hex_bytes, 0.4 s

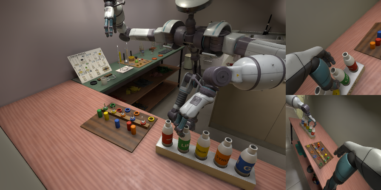R -229 161 1161, 0 100 0, -11 0 -99, 119, tips 21 -14 152, 30 130 154, 6 130 155. L 178 476 487, 0 100 0, 80 0 60, 63, tips 21 -17 153, 34 -100 155, 9 -100 154. Base. Camera 677, -2 52 85, 100 4 0

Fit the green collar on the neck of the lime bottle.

8008008008008008000008008008008008008008008008009FD81050E80B80288C78C800800800800800800800800800800800800
